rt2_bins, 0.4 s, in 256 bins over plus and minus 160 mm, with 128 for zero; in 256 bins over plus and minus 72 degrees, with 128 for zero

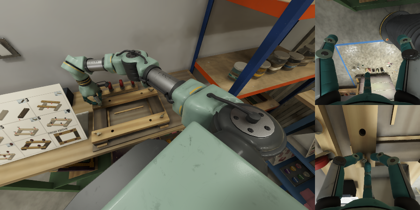R 630 -80 76, 0 0 -100, -56 83 0, 20, tips 0 -21 148, 15 8 146, -14 9 146. L 347 397 280, 0 0 -100, 0 -100 0, 142, tips 0 82 147, 71 -41 147, -71 -41 147. Base. Head -42 52. Camera 82 -47 599, 45 -42 -79, -67 -74 0

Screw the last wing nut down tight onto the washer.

0 128 131 128 128 128 91 214 128 129 128 128 128 128 128 128 128 128 128 128 128 128 128 0 128 128 128 128 128 128 128 128 128 128 128 128 128 128
